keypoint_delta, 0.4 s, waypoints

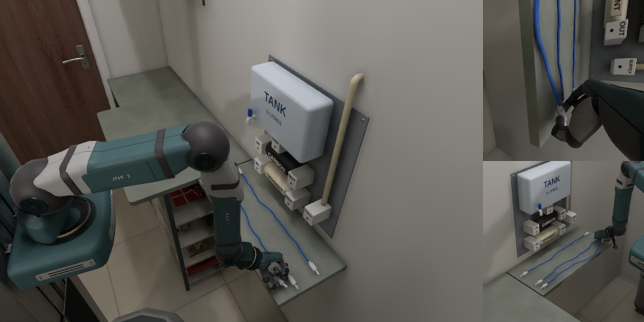R 122 905 480, 46 75 -47, 66 7 75, 4, tips 18 31 108, 18 56 109, 7 45 64. Camera 1775, 0 65 76, 100 0 0

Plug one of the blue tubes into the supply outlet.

R503456558538471497518483495t501513490i504484489m500500500
